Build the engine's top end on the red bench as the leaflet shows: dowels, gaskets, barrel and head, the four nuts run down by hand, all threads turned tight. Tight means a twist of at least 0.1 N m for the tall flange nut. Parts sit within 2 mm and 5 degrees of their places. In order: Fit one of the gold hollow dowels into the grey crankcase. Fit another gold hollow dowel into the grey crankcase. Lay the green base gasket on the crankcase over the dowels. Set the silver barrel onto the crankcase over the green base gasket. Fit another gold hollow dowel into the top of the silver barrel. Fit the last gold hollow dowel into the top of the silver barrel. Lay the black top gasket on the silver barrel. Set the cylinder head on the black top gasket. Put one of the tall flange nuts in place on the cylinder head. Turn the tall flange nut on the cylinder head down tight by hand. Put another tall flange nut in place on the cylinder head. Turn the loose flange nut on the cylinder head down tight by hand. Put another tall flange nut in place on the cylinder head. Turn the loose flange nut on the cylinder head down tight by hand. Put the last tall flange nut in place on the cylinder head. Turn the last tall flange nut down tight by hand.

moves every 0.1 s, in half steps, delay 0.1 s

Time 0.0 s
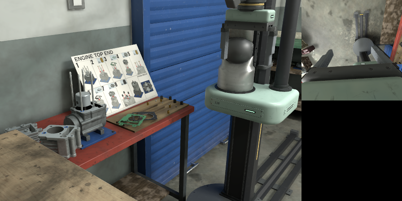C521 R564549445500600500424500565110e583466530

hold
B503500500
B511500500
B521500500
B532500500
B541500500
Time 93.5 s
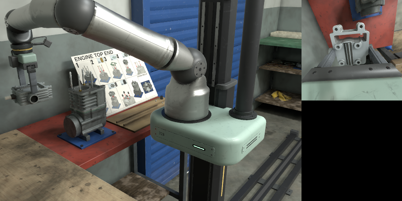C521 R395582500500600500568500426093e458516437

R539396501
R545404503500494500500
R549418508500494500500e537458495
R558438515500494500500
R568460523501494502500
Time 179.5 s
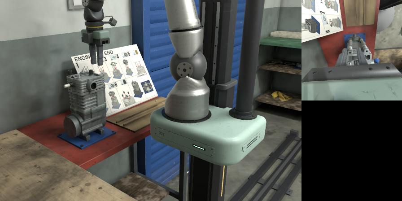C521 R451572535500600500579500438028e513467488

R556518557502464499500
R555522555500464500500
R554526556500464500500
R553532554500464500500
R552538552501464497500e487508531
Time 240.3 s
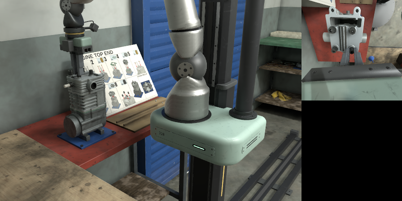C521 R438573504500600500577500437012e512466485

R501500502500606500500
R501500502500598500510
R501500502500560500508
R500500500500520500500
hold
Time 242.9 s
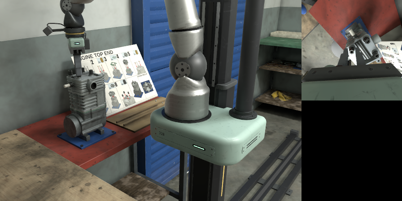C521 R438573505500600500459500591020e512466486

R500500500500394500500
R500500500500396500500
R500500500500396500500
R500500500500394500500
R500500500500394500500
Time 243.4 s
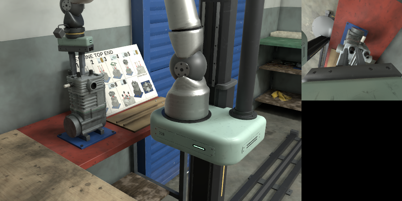C521 R438573505500600500401500514020e512467487

R500500500500394500500
R500500500500402500500
R500500500500440500500
hold
hold
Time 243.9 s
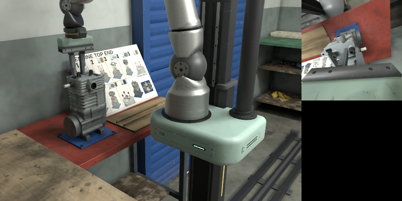C521 R438573505501600500419500441020e512467487

R500500500501500502480
hold
hold
hold
R500500500499508498500
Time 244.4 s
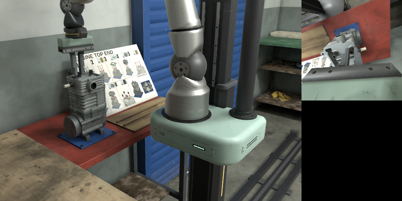C521 R438573505500600500420500441012e513466487

R500500500499544498500
R500500500500584500500
R500500500501602502500
R500500500500604500500
R500500500500606500500e502500504
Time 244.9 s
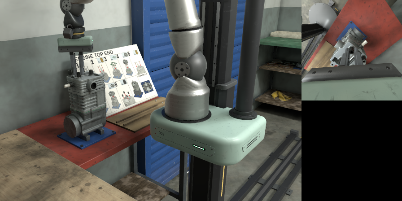C521 R438573505500600500400500500012e512466486

R500500500500606500500
R500500500500604500500
R500500500500604500500
R500500500500606500500
R500500500500606500500
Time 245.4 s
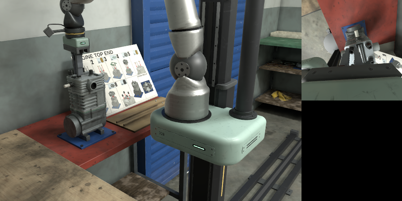C521 R438573505500600500446500584012e512467486

R500500500500606500500
R500500500500606500500
R500500500500604500500
R500500500500604500500
R500500500500606500500
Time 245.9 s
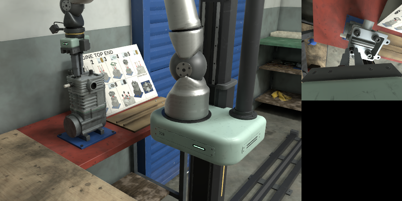C521 R438573505500600500543500590012e512467485

R500500500500606500500
R500500500500604500500
R500500500500606500500
R500500500500606500500
R500500500500604500500
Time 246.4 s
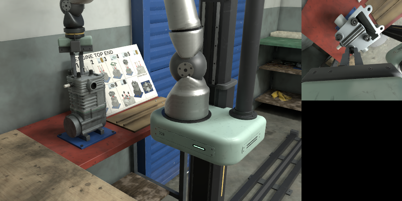C521 R438573504500600500599500512012e512467485

R501500502500606500500
R501500502500606500500e502500506
R500500500500606500500
R500500500500606500500
R500500500500604500500
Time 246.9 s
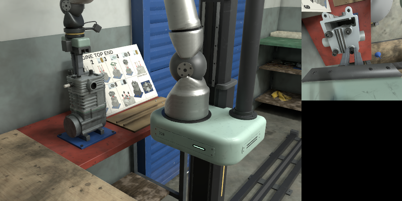C521 R438573505500600500563500422012e512467485

R500500500500596500510
R501500502500560500508
R500500500500522500500
R500500500
hold
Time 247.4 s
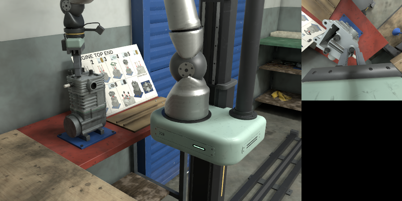C521 R438573505500600500511500401020e512467484

hold
R500500500500454500500
R500500500500410500500
R500500500500396500500
R500500500500394500500
R500500500500394500500
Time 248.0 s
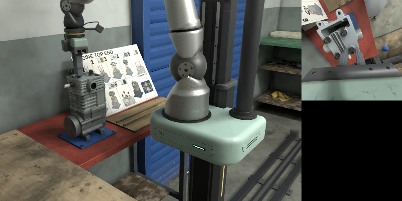C521 R438573505500600500560500420020e512467484

R500500500500396500500
R500500500500396500500
R500500500500394500500
R500500500500394500500
R500500500500396500500
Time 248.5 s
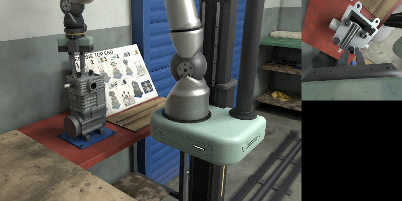C521 R438573505500600500600500509020e512467485

R500500500500396500500
R500500500500394500500
R500500500500394500500
R500500500500394500500
R500500500500396500500
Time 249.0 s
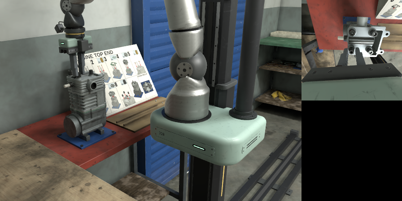C521 R438573505500600500546500589020e512467485

R500500500500396500500e502500510
R500500500500394500500
R501500502500394500500
R499500498500396500500
R500500500500396500500
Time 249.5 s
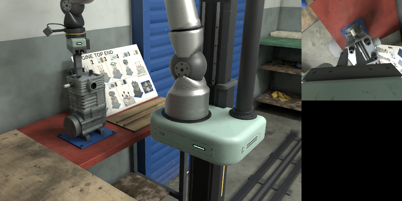C521 R438573505500600500450500586020e512467487

R500500500500394500500
R500500500500394500500
R500500500501394502500
R500500500501396502500
R500500500500396500500
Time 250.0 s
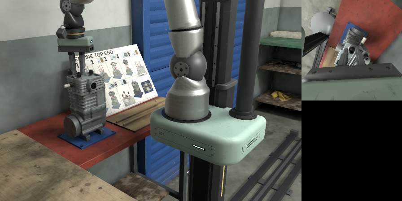C521 R438573505500600500400500503020e512467487

R500500500500402500500
R500500500500438500500
hold
hold
R500500500500500500480
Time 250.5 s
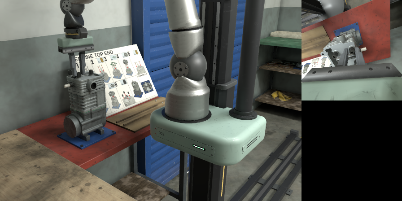C521 R438573505500600500420500440020e512467487

hold
hold
hold
R500500500500508500500
R500500500500546500500
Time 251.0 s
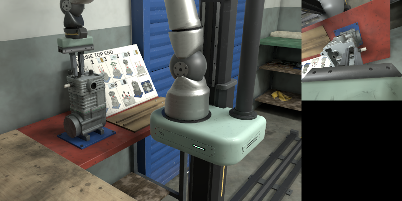C521 R438573505500600500420500440012e512467487

R500500500500584500500
R500500500500602500500
R500500500500606500500
R500500500500606500500
R500500500500604500500
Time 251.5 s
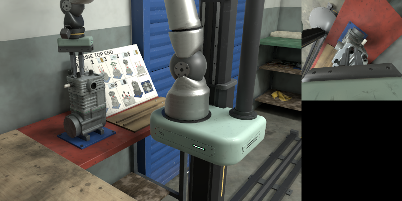C521 R438573505500600500401500510012e512467487

R500500500500604500500
R500500500500606500500
R500500500500606500500
R500500500500606500500e500500504
R500500500500604500500
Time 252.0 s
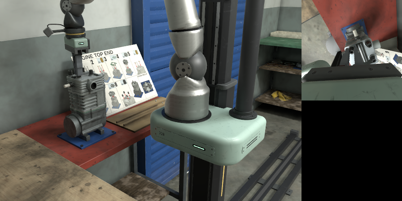C521 R438574505500600500456500590012e512467486

R500500500500604500500
R500500500500606500500
R500500500500606500500
R500500500500604500500
R500500500500604500500
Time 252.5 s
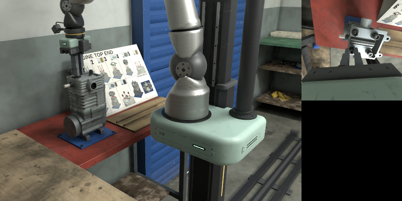C521 R438574504500600500552500585012e512466486

R500500500500606500500
R501500502500606500500
R501500502500604500500
R501500502500606500500
R501500502500606500500
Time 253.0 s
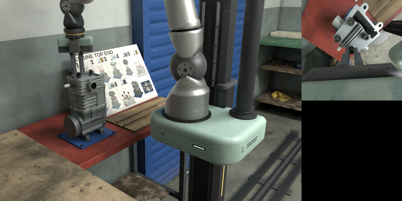C521 R438574504500600500600500502012e512466485

R501500502500604500500
R501500502500606500500
R501500502500606500500
R501500502500604500500
R501500502500598500500
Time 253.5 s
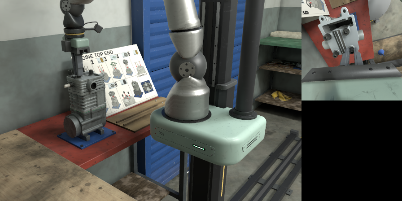C521 R438574504500600500555500416012e511466484

R501500502500562500500
Re503500507
hold
hold
hold
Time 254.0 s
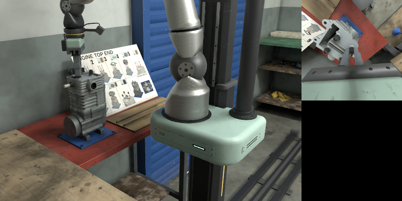C521 R438574505500600500511500401012e512467484

R500500500500500500510
R500500500500500500508
hold
hold
R500500500500492500500
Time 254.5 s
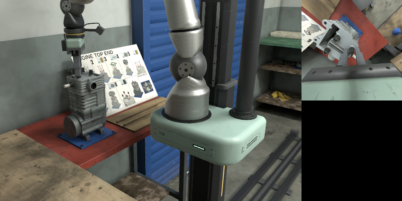C521 R438574505500600500511500401020e512467484

R500500500500454500500
R500500500500414500500
R500500500500398500500
R500500500500396500500
R500500500500396500500
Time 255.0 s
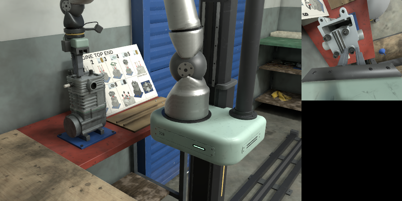C521 R438574505500600500568500427020e512467485

R500500500500394500500
R500500500500394500500
R500500500500396500500
R500500500500394500500
R500500500500394500500
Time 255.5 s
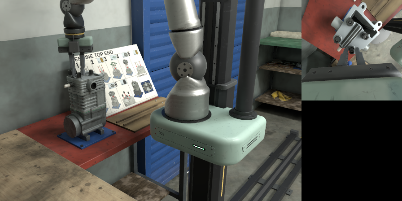C521 R438574505500600500598500518020e512467485

R500500500500396500500
R500500500500396500500
R500500500500394500500
R500500500500394500500
R500500500500396500500
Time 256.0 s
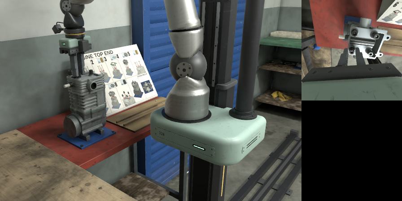C521 R438574505500600500537500593020e512467485

R500500500500394500500
R500500500500394500500
R501500502500396500500
R500500500500396500500e504500509
R500500500500394500500
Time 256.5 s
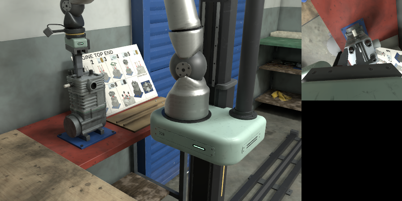C521 R438574505500600500442500581020e512467486

R501500502500394500500
R499500498500394500500
R499500498500396500500
R500500500500396500500
R500498500500394500500
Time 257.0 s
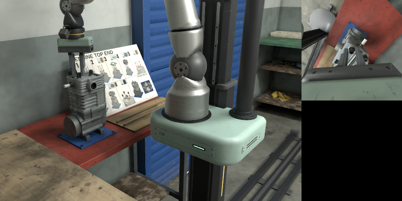C521 R438574505500600500400500494020e512467487

R500500500500402500500
R500500500501440502500
hold
R500500500500498500500
R501500502499500498480
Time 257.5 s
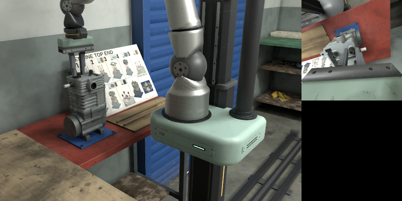C521 R438574504500600500419500441020e513467487

hold
hold
hold
R500500500500508500500
R500500500500544500500
R500500500500580500500
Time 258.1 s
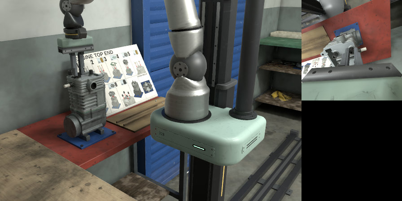C521 R438574505500600500418500443012e512467488

R500500500500598500500
R500500500500602500500
R500500500500602500500
R500500500500600500500
R500500500500600500500
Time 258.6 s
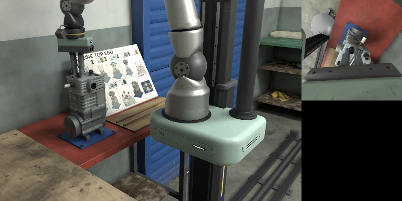C521 R438574505500600500404500527012e512467487

R500500500500602500500
R500500500500602500500
R500500500500602500500
R500500500500602500500
R500500500500602500500e500500504
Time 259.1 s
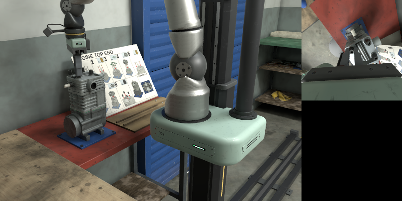C521 R438574505500600500468500595012e512467486

R500500500500602500500
R500500500500602500500
R500500500500600500500
R500500500499602498500
R500500500499602498500
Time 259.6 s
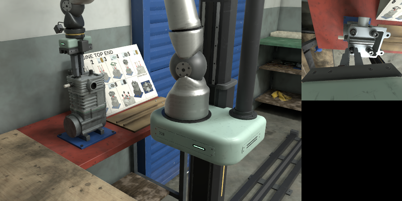C521 R438574504500600500560500580012e512466486

R501500502500602500500
R501500502500602500500
R501500502500600500500
R501500502500600500500
R501500502500602500500
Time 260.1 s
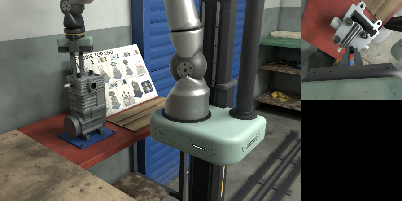C521 R438574504500600500600500496012e512467485

R501500502500602500500
R501500502500602500500
R501500502500602500500
R501500502500594500500
R501500502500558500500
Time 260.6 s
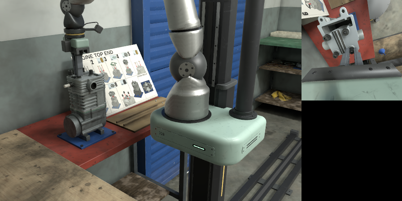C521 R438574504500600500553500415012e511467484

R500500500502522499500
hold
hold
R500500500500502500510
hold
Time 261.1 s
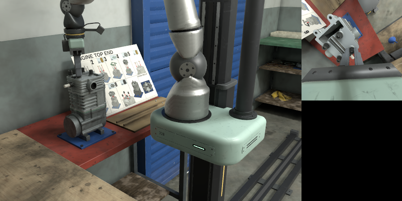C521 R438574505500600500530500405012e511467484

hold
hold
hold
hold
R500492500
R500482500
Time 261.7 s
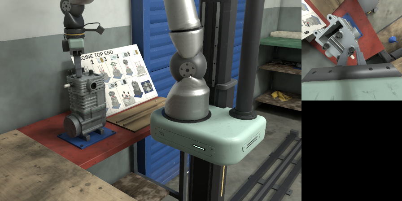C521 R438574505500600500529500404022e511467484

R503472501
R508462499500500500537
R522450495
R534442494
R547434493
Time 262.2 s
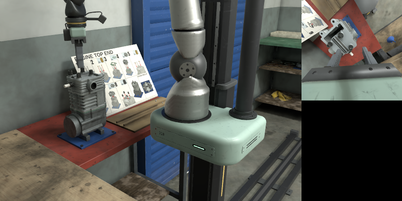C521 R441563504500600500529500404059e518465483

R555434492
R549446493e563500484
R533464495
R514482496499500498500
hold
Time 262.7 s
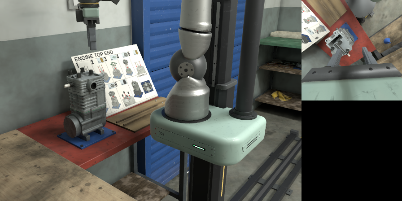C521 R453549502500600500529500404059e536465479

hold
hold
hold
hold
hold
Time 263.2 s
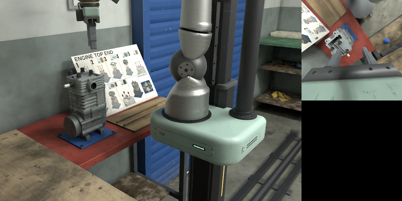C521 R453549502500600500529500404059e536465479

hold
hold
hold
hold
hold
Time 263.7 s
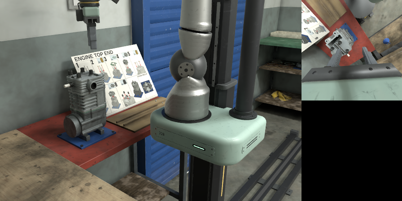C521 R453549502500600500529500404059e536465479

done
